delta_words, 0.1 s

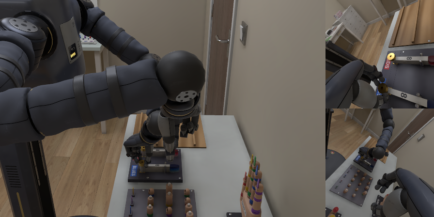R 17 366 550, 0 100 0, 6 0 100, 30, tips 15 25 124, 24 69 126, 6 70 126, -10 40 66, -22 39 59. L -66 651 900, 0 100 0, 67 0 -75, 24, tips 16 -27 124, 24 -67 126, 6 -65 125, -10 -43 56, -22 -42 51. Camera 699, 0 45 89, 100 0 0

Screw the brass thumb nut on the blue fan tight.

R away 1t500500500i500500500m500500500r500500500l500500500 L up 1 away 2 ccw 27 open 2t500501500i500500500m500498500r500501500l500500501
